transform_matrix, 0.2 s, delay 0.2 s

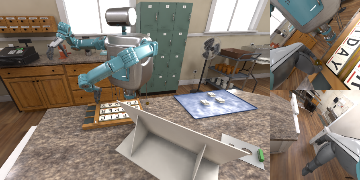R 421 -342 314, 0 0 -100, 100 0 0, 96, tips 15 -12 123, 21 106 124, 4 106 125. L 409 31 55, 0 0 -100, 85 53 0, 14, tips 17 -26 124, 15 -66 125, 7 -45 63. Base. Camera 864 675 542, -72 -51 -48, -57 82 -1
right matrix: -0.001 1.000 0.003 0.421 1.000 0.001 0.000 -0.342 0.000 0.003 -1.000 0.314; gripper: 0.096; thumb: 0.015 -0.012 0.123; index: 0.021 0.106 0.124; middle: 0.004 0.106 0.125
left matrix: -0.531 0.848 0.000 0.409 0.848 0.531 0.000 0.031 0.000 0.000 -1.000 0.055; gripper: 0.014; thumb: 0.017 -0.026 0.124; index: 0.015 -0.066 0.125; middle: 0.007 -0.045 0.063
base: 0.000 0.000 0.000

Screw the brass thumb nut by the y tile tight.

left matrix: -0.532 0.847 0.000 0.409 0.847 0.532 0.000 0.030 0.000 0.001 -1.000 0.057; gripper: 0.021; thumb: 0.016 -0.021 0.124; index: 0.016 -0.071 0.125; middle: 0.007 -0.044 0.070
